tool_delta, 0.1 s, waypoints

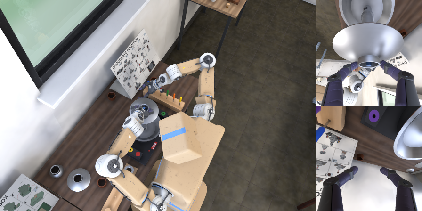R -41 1449 924, -64 77 5, -7 0 -100, 54, tips 0 -36 146, 0 35 146. L -15 1309 737, 17 70 69, -97 0 24, 50, tips 0 33 146, 0 -33 146. Base. Camera 1647, 4 87 50, 100 -5 0

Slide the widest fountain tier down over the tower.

R500500500500500500501t500499500i500500500 L502501503500500500485t500494498i500510498 B501500500
